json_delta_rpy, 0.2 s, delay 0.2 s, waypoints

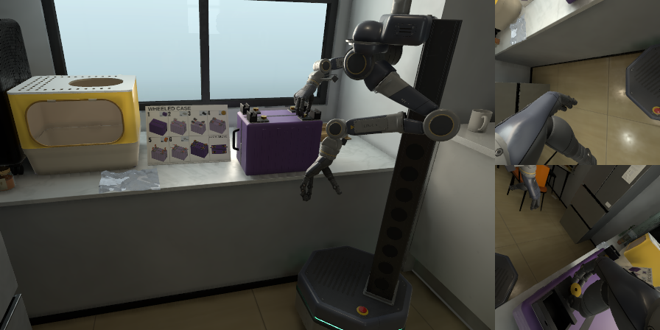R 384 -132 960, 0 -1 -100, 34 94 0, 19, tips 15 30 124, 24 64 125, 6 64 125, -10 41 57, -21 41 52. L 128 305 812, -44 26 -86, -90 -4 44, 96, tips 15 12 123, 21 -106 124, 4 -106 125, -13 -107 122, -28 -104 102. Base. Camera -150 1357 1392, 44 -80 -41, -87 -50 3

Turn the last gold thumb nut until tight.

{"right": {"position": {"x": -1.4, "y": -0.4, "z": -0.5}, "rotation": {"roll": -0.1, "pitch": 0.2, "yaw": -30.7}, "grip": 0.04, "thumb": {"thumb_x": 3.0, "thumb_y": 20.0, "thumb_z": -6.0}, "index": {"index_x": -1.4, "index_y": -11.1, "index_z": -3.0}, "middle": {"middle_x": -1.0, "middle_y": -9.0, "middle_z": -3.0}, "ring": {"ring_x": -0.9, "ring_y": 2.6, "ring_z": -2.1}, "little": {"little_x": 0.2, "little_y": 0.6, "little_z": -0.5}}, "left": {"position": {"x": -0.1, "y": 0.1, "z": 0.0}, "rotation": {"roll": -0.1, "pitch": 0.0, "yaw": 0.0}}, "base": {"forward": 0.0, "left": -0.4, "turn_left": 0.0}}
